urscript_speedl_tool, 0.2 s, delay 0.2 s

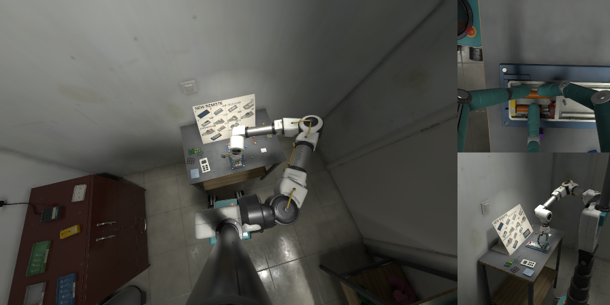R 42 1040 330, 1 100 -1, 25 1 97, 14, tips 0 -12 199, 10 6 199, -15 8 199. Base. Camera 1073, 0 93 36, 100 0 0

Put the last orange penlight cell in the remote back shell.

speedl(in_tool([-0.003, 0.001, -0.045, 0.00, 0.00, 0.00]), a=5)
rq_move(218)
set_thumb([0.000, 0.000, 0.000])
set_index([0.000, 0.000, 0.000])
set_middle([0.000, 0.000, 0.000])
set_base([0.000, 0.000, 0.00])
